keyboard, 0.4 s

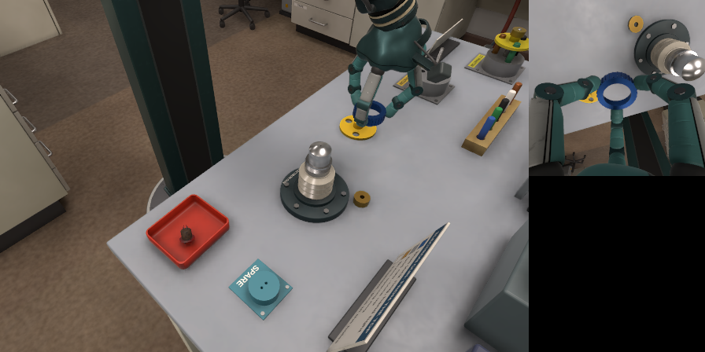R 173 373 487, -7 100 -1, -100 -7 4, 48, tips 0 -32 152, 29 17 152, -27 16 152. Base. Camera 516, -2 74 67, 100 2 0

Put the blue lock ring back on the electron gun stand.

> a61 r15 s49 q21 x15
